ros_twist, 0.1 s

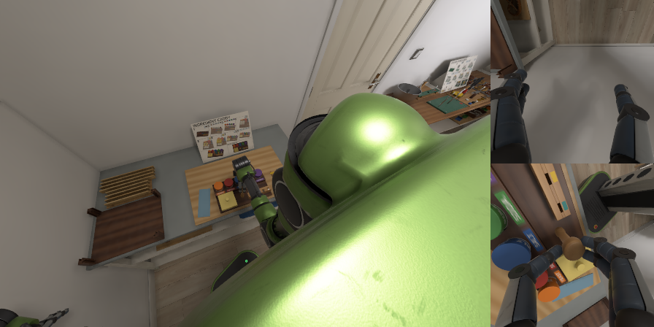R 410 -347 134, -26 22 -94, -72 60 34, 26, tips 0 -22 145, 12 21 147, -12 21 146. L 407 530 243, 11 8 -99, -86 50 -6, 126, tips 0 75 145, 12 -74 147, -12 -74 147. Base. Head -45 55. Camera 84 -50 1030, 40 -40 -82, -70 -71 0

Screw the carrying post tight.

right_twist: {linear: {x: -0.007, y: -0.003, z: 0.000}, angular: {x: 0.00, y: -0.01, z: -1.94}}
right_gripper: {position: 0.012}
right_thumb: {thumb_x: 0.000, thumb_y: 0.000, thumb_z: 0.000}
right_index: {index_x: 0.000, index_y: 0.000, index_z: 0.000}
right_middle: {middle_x: 0.000, middle_y: 0.000, middle_z: 0.000}
left_twist: {linear: {x: 0.000, y: 0.000, z: 0.000}, angular: {x: 0.00, y: 0.00, z: 0.00}}
left_gripper: {position: 0.126}
left_thumb: {thumb_x: 0.000, thumb_y: 0.000, thumb_z: 0.000}
left_index: {index_x: 0.000, index_y: 0.000, index_z: 0.000}
left_middle: {middle_x: 0.000, middle_y: 0.000, middle_z: 0.000}
cmd_vel: {linear: {x: 0.000, y: 0.000}, angular: {z: 0.00}}
head: {pan: 0.00, tilt: 0.00}
